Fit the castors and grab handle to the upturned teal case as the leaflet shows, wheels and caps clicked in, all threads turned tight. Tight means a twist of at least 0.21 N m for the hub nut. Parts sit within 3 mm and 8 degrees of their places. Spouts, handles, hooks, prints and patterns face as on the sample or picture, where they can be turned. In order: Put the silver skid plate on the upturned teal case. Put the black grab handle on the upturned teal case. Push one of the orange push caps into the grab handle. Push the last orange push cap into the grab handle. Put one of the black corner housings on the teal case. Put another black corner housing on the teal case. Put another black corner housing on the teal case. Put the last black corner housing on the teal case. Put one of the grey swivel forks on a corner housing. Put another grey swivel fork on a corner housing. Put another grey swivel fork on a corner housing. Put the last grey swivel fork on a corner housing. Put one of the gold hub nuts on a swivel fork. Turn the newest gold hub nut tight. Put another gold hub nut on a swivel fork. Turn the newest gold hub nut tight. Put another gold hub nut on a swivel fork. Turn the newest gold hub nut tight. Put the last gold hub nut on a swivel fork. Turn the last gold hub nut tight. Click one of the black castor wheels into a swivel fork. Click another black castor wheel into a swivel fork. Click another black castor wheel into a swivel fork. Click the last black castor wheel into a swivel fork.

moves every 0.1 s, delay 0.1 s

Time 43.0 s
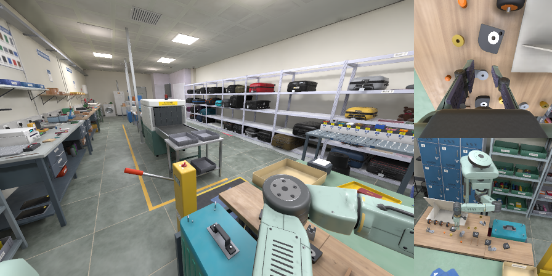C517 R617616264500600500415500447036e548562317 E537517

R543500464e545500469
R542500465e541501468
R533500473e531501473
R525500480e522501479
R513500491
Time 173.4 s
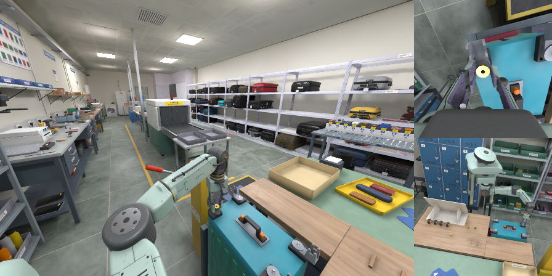C517 R511623383500600500595500531032e456578313 E537517

R500500499500456500500e499497499
R500500499500444500500
R501500500500442500500e500492498
R501501500500441500500
R500500500500442500500
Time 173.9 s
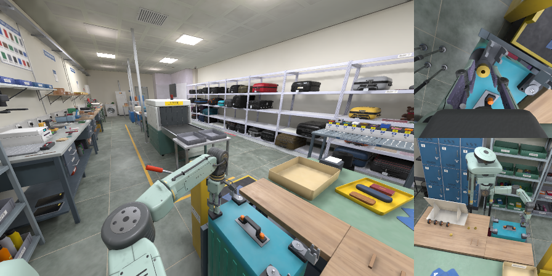C517 R511624383500600500551500586032e456577312 E537517

R500499500500442500500e500493498
R500499500500445500500
R500500500500465500500
hold
R500500500
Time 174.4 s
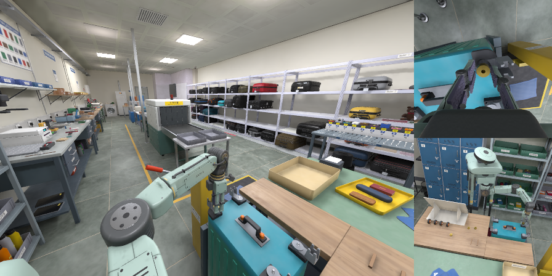C517 R511624383500600500461500592032e456574312 E537517

hold
R500500500500500500483
R500500501500501500500
R500500501500505500500
R500500501500524500500e500501500
R500500500500544500500
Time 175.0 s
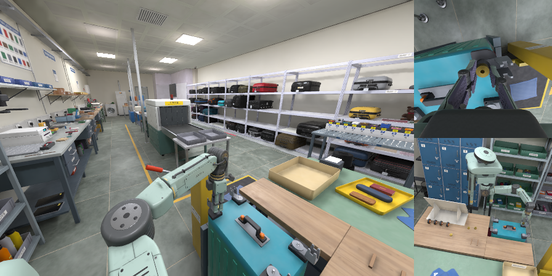C517 R511624383500600500467500594026e457574312 E537517

R500500500500556500500e499504500
R500500500500559500500
R500500500500557500500
R500500500500558500500e500505501
R500500500500559500500
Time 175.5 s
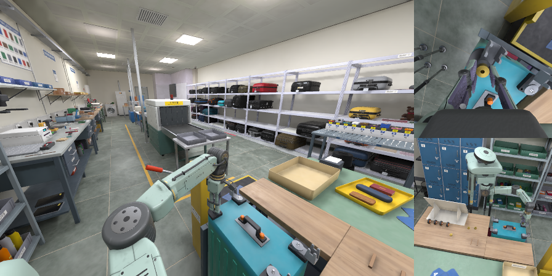C517 R511624383500600500551500586025e456577312 E537517

R500500500500555500510
R500500500500534500507e500503501
R499500500500510500500
R499500499500479500500
R500500499500456500500e499496498
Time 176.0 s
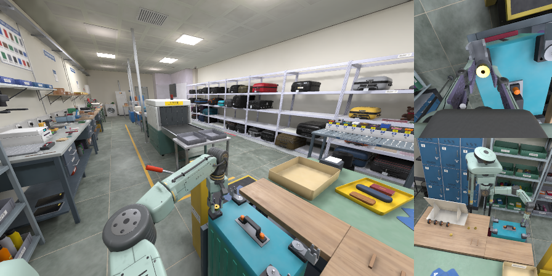C517 R511624383500600500594500535032e456579313 E537517

R500500500500444500500
R500500500500441500500e500494499
R501500500500441500500e500493498
R501500500500441500500
R500500500500441500500e500493498
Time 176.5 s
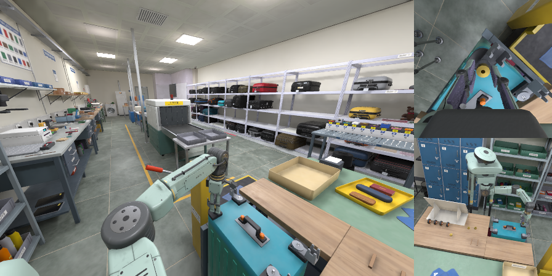C517 R511624383500600500523500597032e456576312 E537517

R500500500500445500483
R500500500500465500500
R500500501500491500500
R500500501500522500500e500501500
R500500500500545499500
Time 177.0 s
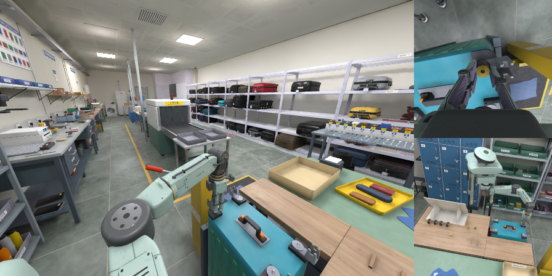C517 R511624383500600500467500594026e457574312 E537517

R500500500500555499500e499506501
R500500500500559500500
R500500500500558500500e501504502
R500500500500558500500
R500500500500559500500e500505501
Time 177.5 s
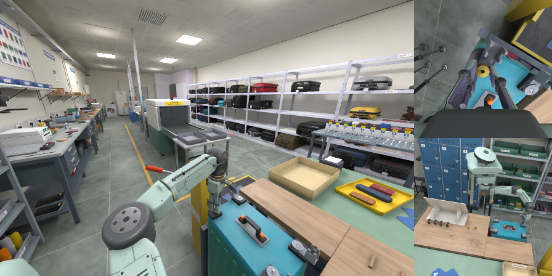C517 R511624383500600500559500581025e456577312 E537517

R500500500500555500510
R500500500500535500507
R499500500500510500500
R499500500500479500500e499495498
R499500499500455500500
